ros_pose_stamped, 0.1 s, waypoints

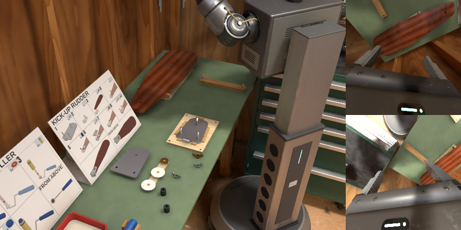R 314 -44 438, 0 0 -100, 0 100 0, 110. L 560 289 427, 0 0 -100, 0 100 0, 110. Base. Camera -1098 1072 1124, 73 -35 -59, -43 -90 0
right_pose: {position: {x: 0.3139, y: -0.0439, z: 0.4384}, orientation: {x: 0.000, y: -1.000, z: 0.000, w: 0.001}}
right_gripper: {position: 0.1100}
left_pose: {position: {x: 0.5595, y: 0.2890, z: 0.4273}, orientation: {x: 0.000, y: -1.000, z: 0.000, w: 0.000}}
left_gripper: {position: 0.1100}
base: {forward: 0.0000, left: 0.0000, turn_left: 0.000}

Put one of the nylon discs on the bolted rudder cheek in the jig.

right_pose: {position: {x: 0.3135, y: -0.0439, z: 0.4385}, orientation: {x: 0.000, y: -1.000, z: 0.000, w: 0.000}}
left_pose: {position: {x: 0.5591, y: 0.2890, z: 0.4275}, orientation: {x: 0.000, y: -1.000, z: 0.000, w: 0.000}}
base: {forward: 0.0000, left: 0.0000, turn_left: 0.253}
